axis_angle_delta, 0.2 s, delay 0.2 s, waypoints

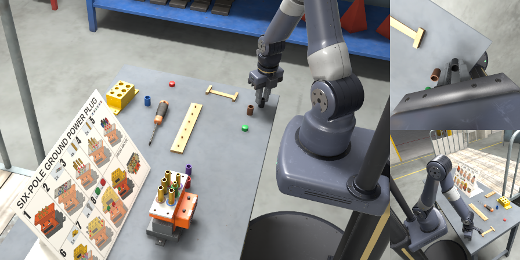R 271 -231 851, 0 0 -100, -71 -71 0, 20. Base. Camera 187 1100 1893, 17 -72 -68, -96 -27 4

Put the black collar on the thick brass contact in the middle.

position: 1.1 3.8 4.5; rotation: 0.06 0.50 0.86 0.7; gripper: 1.6
base: 0.0 0.0 0.0
